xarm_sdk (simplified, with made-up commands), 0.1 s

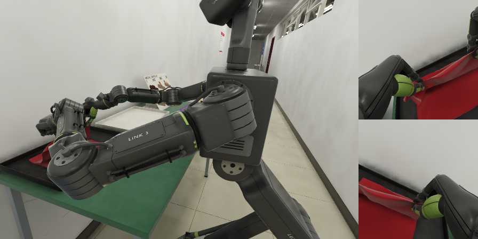R 660 -111 898, 32 22 -92, 95 -12 30, 0, tips 15 36 125, 16 52 126, 6 45 63, -10 43 56, -22 42 51. L 659 47 898, 25 -29 -93, -95 12 -29, 0, tips 15 -40 126, 16 -54 126, 7 -45 63, -10 -43 56, -22 -42 51. Base. Camera 71 618 1235, 18 -93 -33, -98 -21 6
right.set_servo_cartesian([660.0, -111.0, 898.0, 162.0, -14.3, 87.3])
right.set_gripper_position(0)
right.move_thumb(14.6, 36.0, 125.2)
right.move_index(16.5, 51.7, 125.7)
right.move_middle(6.4, 44.9, 62.7)
right.move_ring(-10.1, 42.8, 55.6)
right.move_little(-22.1, 41.8, 50.8)
left.set_servo_cartesian([659.0, 47.3, 898.2, -162.5, -14.0, -101.7])
left.set_gripper_position(0)
left.move_thumb(14.8, -40.0, 125.7)
left.move_index(16.2, -54.3, 126.4)
left.move_middle(6.7, -45.2, 62.6)
left.move_ring(-9.7, -43.0, 55.7)
left.move_little(-21.9, -41.6, 50.6)
base.move(0.0, 0.0, 0.0)

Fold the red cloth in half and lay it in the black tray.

right.set_servo_cartesian([670.3, -112.7, 906.9, 160.2, -14.3, 87.2])
right.move_thumb(15.7, 51.9, 120.1)
right.move_index(18.6, 38.4, 120.6)
right.move_middle(6.4, 44.1, 63.2)
right.move_ring(-10.6, 42.3, 56.0)
right.move_little(-21.4, 41.0, 51.4)
left.set_servo_cartesian([669.4, 45.6, 906.1, -160.7, -13.7, -102.1])
left.move_thumb(15.7, -57.3, 119.9)
left.move_index(19.0, -36.2, 119.5)
left.move_middle(6.7, -44.7, 63.0)
left.move_ring(-10.2, -42.6, 55.8)
left.move_little(-21.4, -41.4, 50.9)
base.move(0.1, 0.0, 0.0)
